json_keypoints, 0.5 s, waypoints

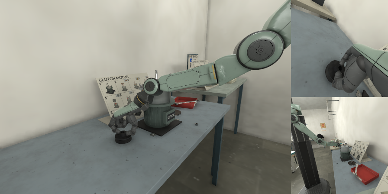R 32 709 23, -2 10 -100, -21 97 10, 13, tips 23 33 129, 23 77 130, 8 52 84, -14 48 75. Base. Camera -434 366 337, 88 42 -24, 42 -91 -4
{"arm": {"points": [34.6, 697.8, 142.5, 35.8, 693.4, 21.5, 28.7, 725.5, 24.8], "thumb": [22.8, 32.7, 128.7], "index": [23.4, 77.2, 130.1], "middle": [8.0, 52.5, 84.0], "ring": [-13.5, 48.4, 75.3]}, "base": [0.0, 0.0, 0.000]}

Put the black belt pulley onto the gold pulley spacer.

{"arm": {"points": [35.0, 697.8, 165.8, 34.7, 700.0, 45.4, 30.4, 719.4, 47.5], "thumb": [22.7, 43.3, 125.5], "index": [25.4, 65.3, 126.1], "middle": [8.1, 52.5, 77.3], "ring": [-13.5, 49.5, 70.2]}, "base": [-0.1, 0.0, 0.001]}
